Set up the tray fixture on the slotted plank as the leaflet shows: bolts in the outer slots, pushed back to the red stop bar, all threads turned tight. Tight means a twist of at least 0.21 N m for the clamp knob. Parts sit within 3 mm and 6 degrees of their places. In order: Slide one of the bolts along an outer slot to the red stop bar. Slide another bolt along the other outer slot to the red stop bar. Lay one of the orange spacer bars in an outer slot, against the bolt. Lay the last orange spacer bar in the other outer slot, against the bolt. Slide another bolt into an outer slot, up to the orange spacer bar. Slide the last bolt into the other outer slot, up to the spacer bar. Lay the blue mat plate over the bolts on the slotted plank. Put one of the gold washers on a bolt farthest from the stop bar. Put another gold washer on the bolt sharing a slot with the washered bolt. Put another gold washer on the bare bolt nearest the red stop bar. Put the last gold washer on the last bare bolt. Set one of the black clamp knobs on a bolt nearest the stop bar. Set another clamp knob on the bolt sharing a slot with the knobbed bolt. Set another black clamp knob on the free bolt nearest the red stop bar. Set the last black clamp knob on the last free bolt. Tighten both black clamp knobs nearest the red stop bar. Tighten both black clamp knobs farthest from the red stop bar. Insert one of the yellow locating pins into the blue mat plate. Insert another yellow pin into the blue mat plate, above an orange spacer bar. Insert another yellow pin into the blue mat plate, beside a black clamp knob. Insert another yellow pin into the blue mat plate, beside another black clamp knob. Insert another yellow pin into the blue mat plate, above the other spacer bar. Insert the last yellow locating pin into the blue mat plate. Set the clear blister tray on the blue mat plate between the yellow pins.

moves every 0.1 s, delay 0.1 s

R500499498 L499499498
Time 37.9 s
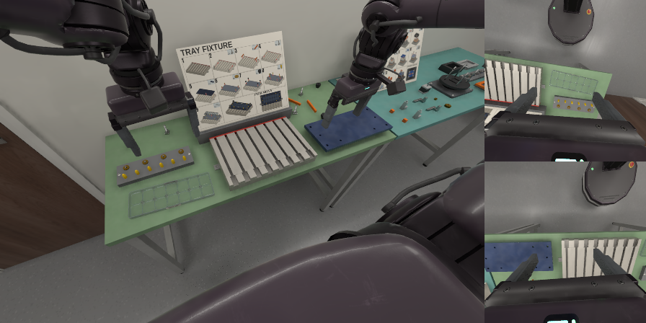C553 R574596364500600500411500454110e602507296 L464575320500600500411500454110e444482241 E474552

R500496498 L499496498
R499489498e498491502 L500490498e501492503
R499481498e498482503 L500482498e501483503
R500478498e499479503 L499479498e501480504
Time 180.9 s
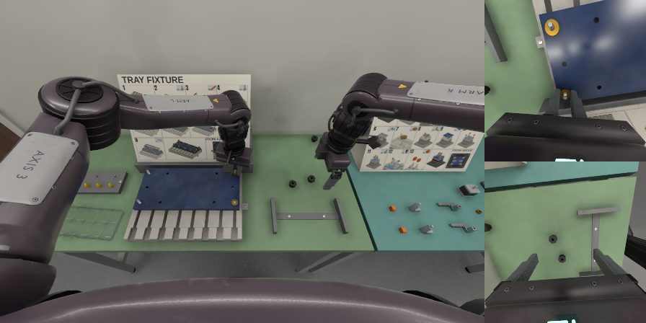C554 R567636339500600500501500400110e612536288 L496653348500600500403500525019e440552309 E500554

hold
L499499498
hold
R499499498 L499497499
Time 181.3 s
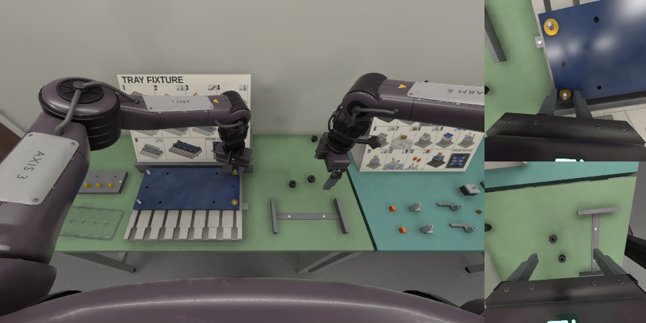C554 R567636339500600500501500400110e612536288 L496653348500600500403500525032e440552309 E500554

R499499493 L498485498500502500500
R499499486 L496473496500504500500e494483500
R499499481 L488471487500506500500e483479498
R499498480 L480475478500506500500e473483495
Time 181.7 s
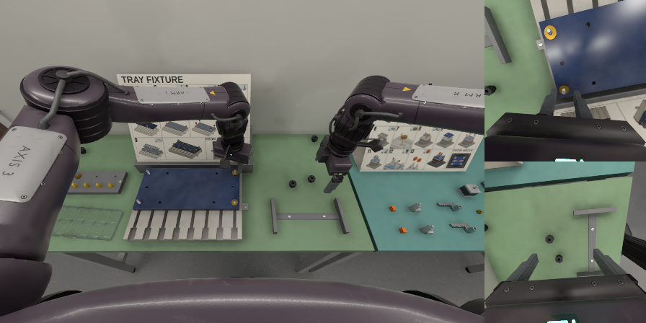C554 R567636334500600500501500400110e614537285 L493644346500600500405500531032e435545309 E500554

R499498483 L477485477500504500500e473490494
R499499488 L480495480499502500500e480497495
R500500494 L489498489
hold
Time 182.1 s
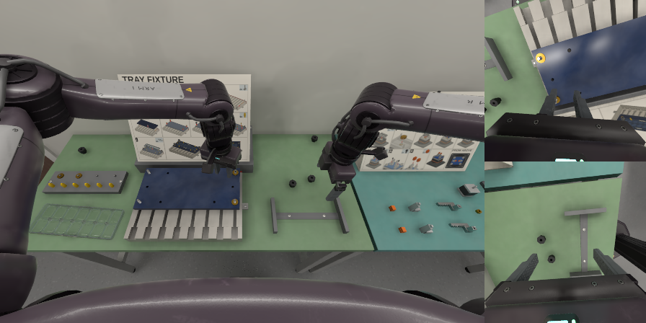C554 R567636329500600500501500400110e617537283 L486640338500600500406500534032e426542307 E500554

hold
L500500499
hold
hold
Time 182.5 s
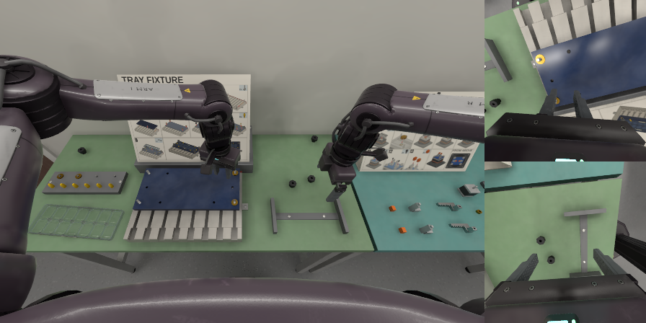C554 R567636329500600500501500400110e617537283 L486640338500600500406500534032e425542306 E500554

R497498498
R497498498 L498500499
hold
R498499499
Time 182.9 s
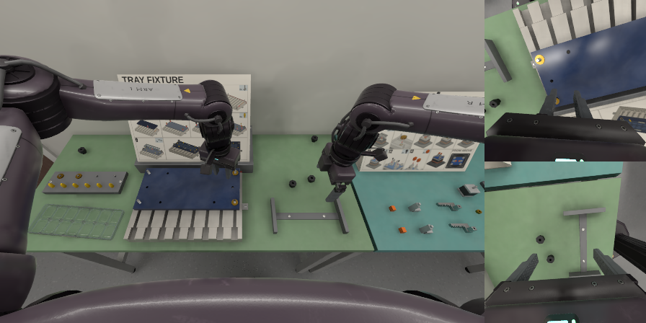C554 R567636329500600500501500400110e617537283 L486640338500600500406500534032e425542306 E500554

hold
hold
hold
B501506500
B503516500
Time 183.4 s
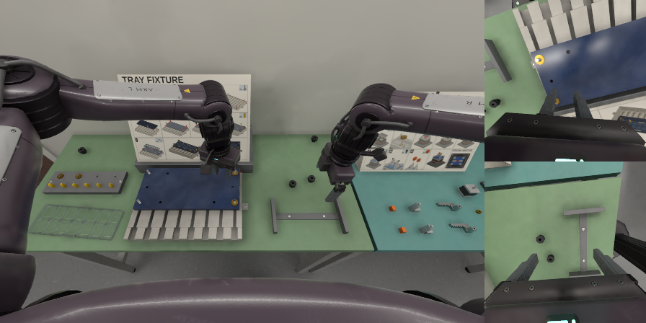C554 R566636329500600500501500400110e616537283 L486640338500600500406500534032e424542307 E500554

B505527500
B507537500
B509547501
B510554501
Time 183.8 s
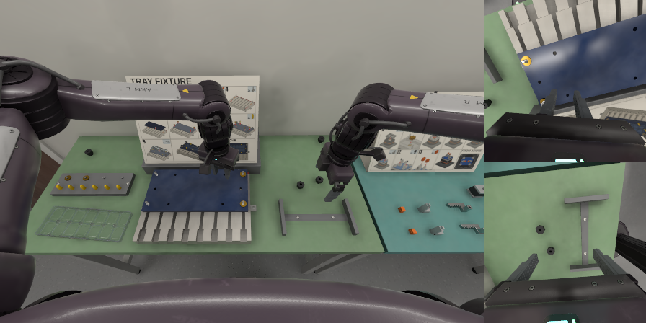C554 R565636329500600500501500400110e612537285 L485640338500600500406500534032e420542307 E500554

B511558500
B512560500
B512561500
B511561501
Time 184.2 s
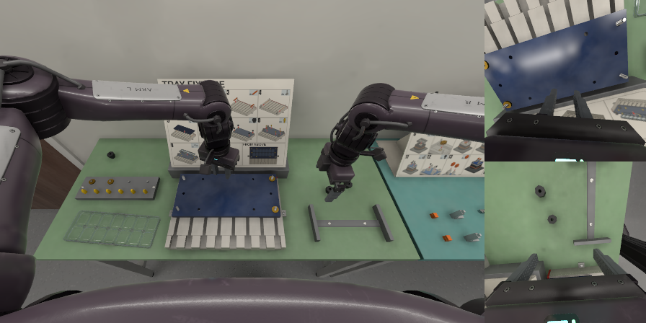C554 R566636329500600500501500400110e613537284 L486640338500600500406500534032e422542307 E500554

B510558501
B510552500
B509545500
B507536500
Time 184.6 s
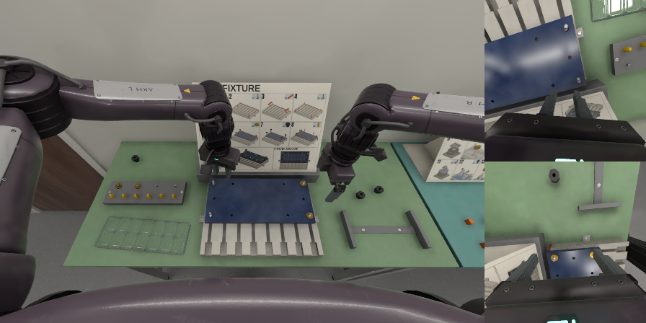C554 R567635329500600500501500400110e616537284 L487640338500600500406501534032e424542307 E500554

B505526500
B503515500
hold
hold
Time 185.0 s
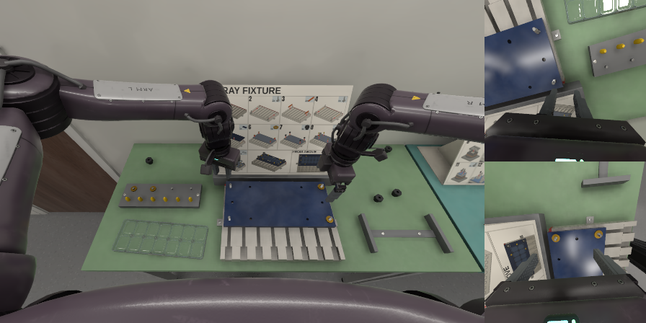C554 R567635328500600500501500400110e619537283 L487640338501600500406501534032e427542306 E500554

L502499498
hold
hold
hold
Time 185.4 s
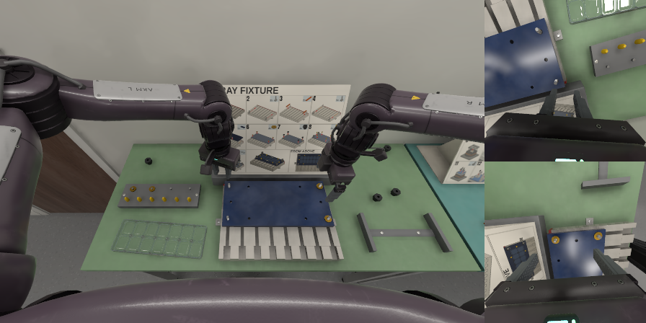C554 R566636329500600500501500400110e616537283 L486640338500600500406500534032e425542307 E500554

hold
hold
hold
L483499498500500500504
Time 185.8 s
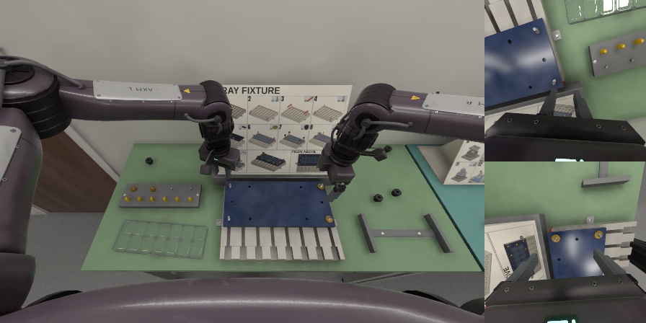C554 R567636329500600500501500400110e617537283 L486640338500600500406500534032e425542306 E500554

L463499498
L448500498
L441500498e459497480
L439500497e461495477
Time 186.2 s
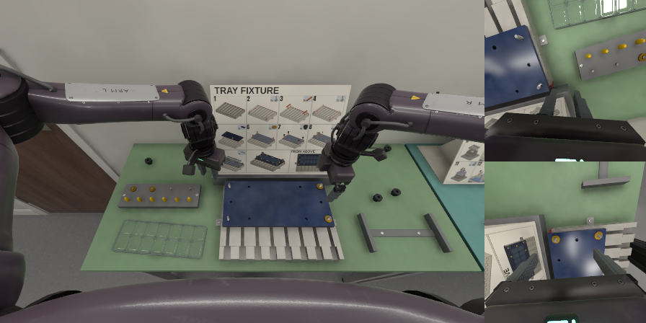C554 R566636329500600500501500400110e617537283 L469640338500600500406500534036e409541299 E500554

L441499497e465497476
L441499497e467498474
L440500498e470499473
L442503498e475502475
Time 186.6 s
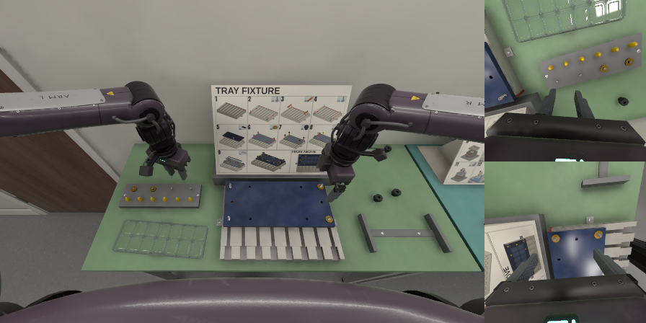C554 R567636329500600500501500400110e617537283 L443640337500600500406500535036e393540286 E500554

L446508498e481503479
L459518497500497501500
L475526498500494501500
L489528499500493500500
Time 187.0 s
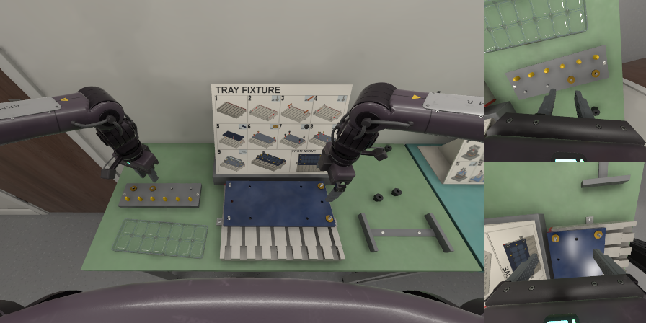C554 R567635329500600500501500400110e618537283 L421648336500600500405500530036e388543280 E500554

L497526499500494500500
L500515499
L500504499501499500500
hold
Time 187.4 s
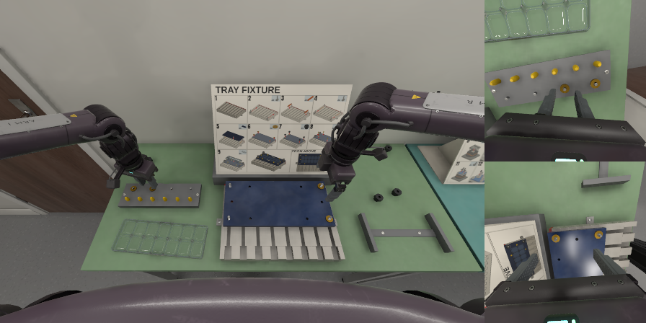C554 R567635329500600500501500400110e617537283 L420655336500600499403500525036e388546281 E500554

hold
hold
L501499499
L501504499
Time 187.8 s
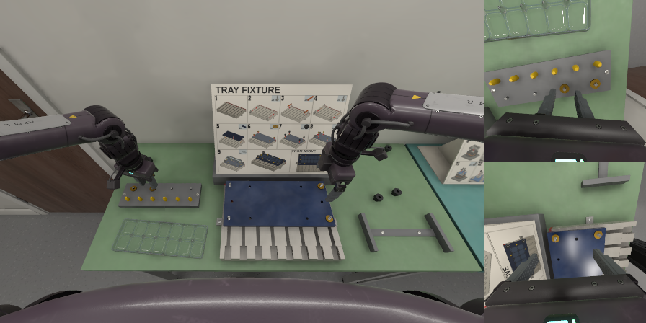C554 R567635329500600500501500400110e617537283 L420655336500600500403500525036e388546281 E500554

L502512499500500501500
L502516499
L501513499
L500507499500500500464
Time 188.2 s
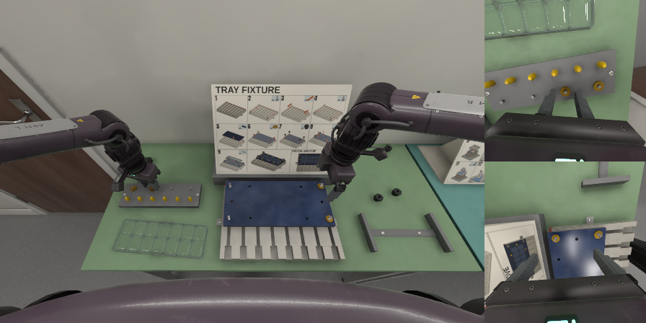C554 R567635329500600500501500400110e617537283 L421660336500600500403500525036e390549283 E500554

hold
hold
hold
hold
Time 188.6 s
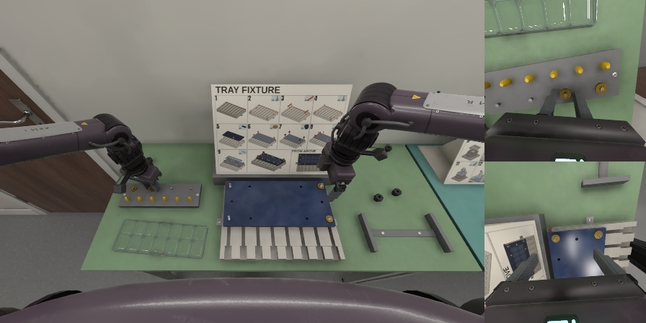C554 R567635329500600500501500400110e617537283 L421662336500600500403500525020e390549283 E500554

hold
hold
hold
hold
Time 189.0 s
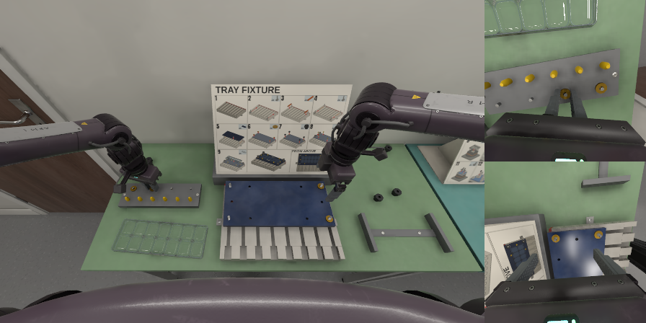C554 R567635329500600500501500400110e617537283 L421661336500600500403500525019e390549283 E500554

hold
L501499499
L502499499
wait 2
L501484499e499492499
L502469499e497484496
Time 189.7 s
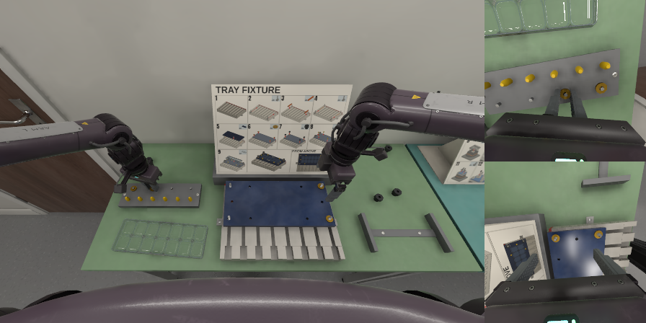C554 R567635329500600500501500400110e618537283 L421659336499600500403499525019e390548282 E500554

L507461499
L513463498
R500499499 L528471499
L543481499
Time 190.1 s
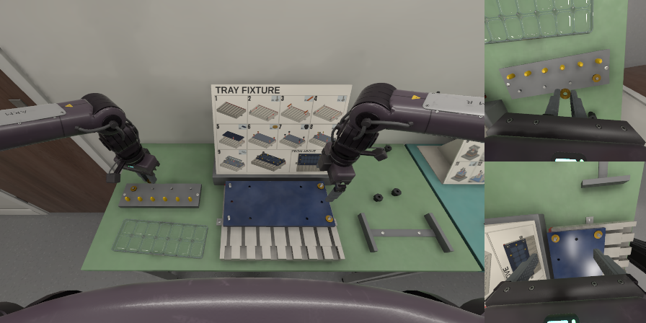C554 R567635329500600500501500400110e617537284 L428644336500600500403500525019e389542282 E500554

L553490499e526496527
L558497498e531498530
L559499498e533502529
L558499498e535502527
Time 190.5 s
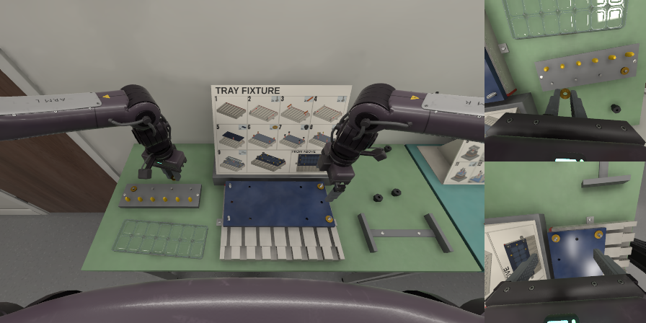C554 R567636329500600500501500400110e617537283 L456642336499600500403499525019e401542293 E500554

L557498498
L557498498
L557499498
L555499498e545504518
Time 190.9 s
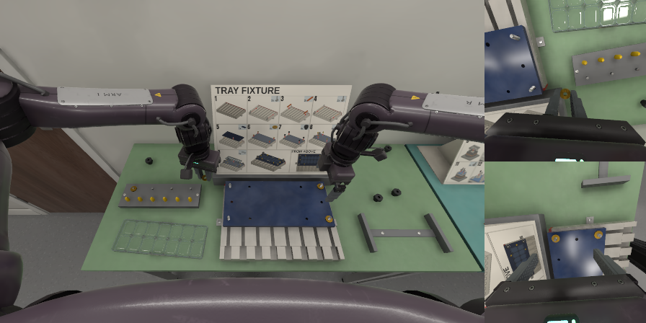C554 R566636329500600500501500400110e617537283 L478642336499600499403499525019e419544304 E500554

L544498498e537502512
L531499498e528503508
L515499499e515502504
L503499499
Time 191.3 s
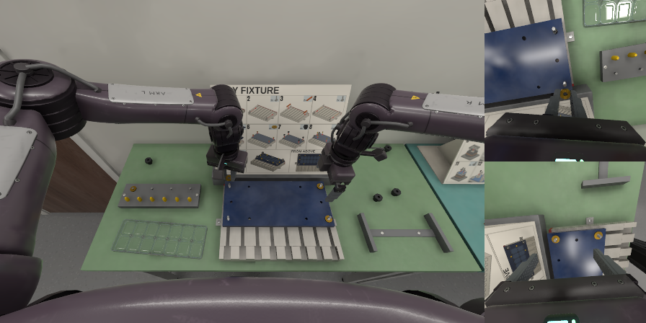C554 R566636329500600500501500400110e616537283 L493642336499600500403499525019e430545308 E500554

hold
hold
hold
hold
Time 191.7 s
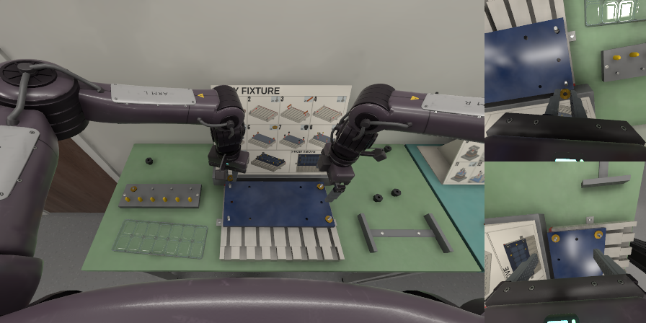C554 R566636329500600500501500400110e617537283 L493642336500600500403500525019e431544308 E500554

L498505496
L496511494
L496514495
L498513497
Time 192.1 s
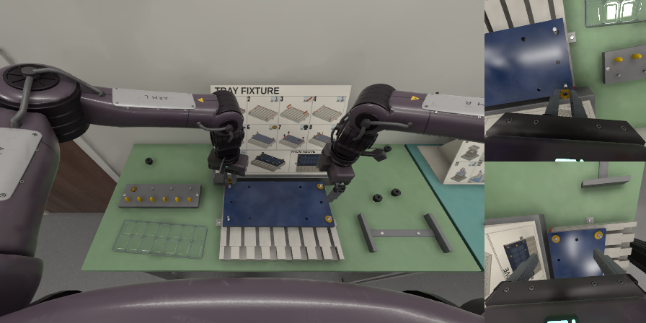C554 R566636329500600500501500400110e617537283 L492646334499600500403500525019e430547308 E500554

L499510498
L499507499
hold
hold
